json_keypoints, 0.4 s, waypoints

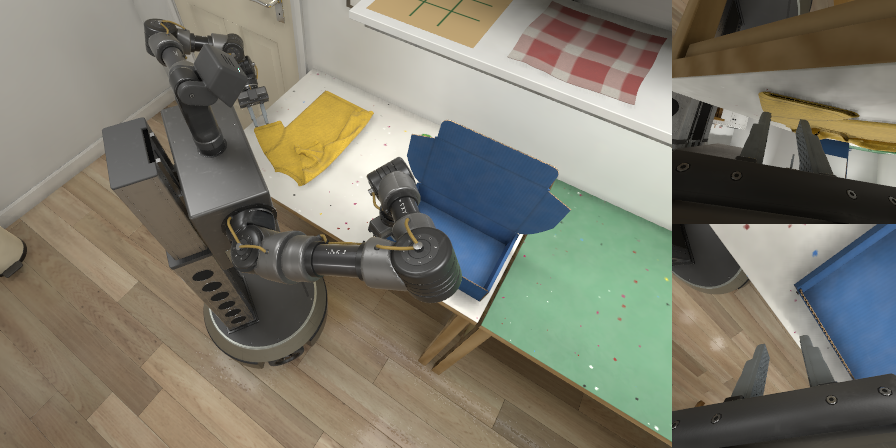R 401 -270 137, 0 0 -100, 98 17 0, 37. L 230 415 33, -3 -82 -57, 100 -3 0, 31. Base. Camera 84 -675 1060, 19 47 -86, 92 -39 -1
{"right": {"points": [400.7, -270.4, 256.5, 372.3, -275.1, 136.5, 428.7, -265.2, 136.5]}, "left": {"points": [233.9, 513.8, 101.7, 255.7, 414.4, 33.2, 205.0, 416.2, 33.4]}, "base": [0.0, 0.0, 0.000]}

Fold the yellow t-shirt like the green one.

{"right": {"points": [400.9, -270.5, 256.4, 372.5, -275.2, 136.5, 428.8, -265.3, 136.4]}, "left": {"points": [234.6, 513.9, 85.5, 256.5, 414.6, 16.9, 205.9, 416.3, 16.9]}}
